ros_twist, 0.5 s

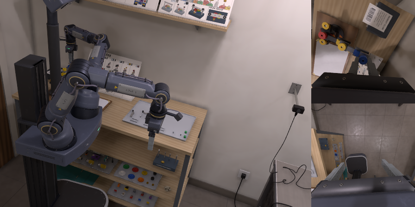R 528 -189 359, 0 0 -100, 0 -100 0, 110. L -282 647 218, 0 0 -100, -19 98 0, 25. Base. Camera 665 -1159 1136, -13 84 -52, 97 23 13

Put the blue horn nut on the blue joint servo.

right_twist: {linear: {x: 0.000, y: 0.001, z: 0.000}, angular: {x: 0.00, y: 0.00, z: 0.00}}
right_gripper: {position: 0.110}
left_twist: {linear: {x: -0.001, y: 0.000, z: 0.000}, angular: {x: 0.01, y: -0.01, z: -1.95}}
left_gripper: {position: 0.013}
cmd_vel: {linear: {x: 0.000, y: 0.000}, angular: {z: 0.000}}
